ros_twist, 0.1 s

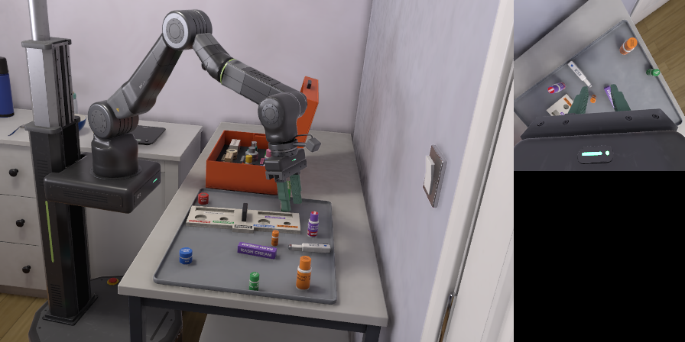R 685 -323 989, 24 -9 -97, -39 -92 -1, 42. Camera 800 -1412 1511, -17 91 -38, 98 21 6

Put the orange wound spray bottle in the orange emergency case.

twist: {linear: {x: 0.106, y: -0.218, z: -0.019}, angular: {x: -0.04, y: -0.01, z: -0.33}}
gripper: {position: 0.042}
